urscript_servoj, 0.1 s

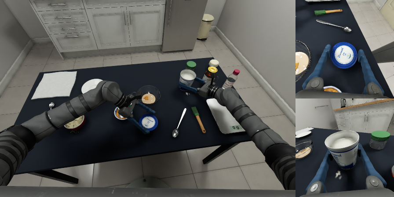R joints 27 35 -33 66 136 -39 100, 698 -228 56, 69 69 -23, 71 -71 0, 81. L joints 39 35 -60 101 -114 78 -81, 415 -2 55, -20 -69 -69, -96 27 0, 95. Camera 94 1 668, 60 1 -80, 1 -100 0
servoj([0.4781, 0.6034, -0.5731, 1.1482, 2.3774, -0.6883, 1.7392]) # right
rq_move(88) # right
servoj([0.6773, 0.6051, -1.0475, 1.7686, -1.9874, 1.3615, -1.4133]) # left
rq_move(60) # left

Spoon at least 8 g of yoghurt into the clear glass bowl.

servoj([0.4781, 0.6020, -0.5717, 1.1465, 2.3790, -0.6902, 1.7376]) # right
rq_move(108) # right
servoj([0.6421, 0.6003, -1.0641, 1.7215, -1.9827, 1.3248, -1.4643]) # left
rq_move(80) # left
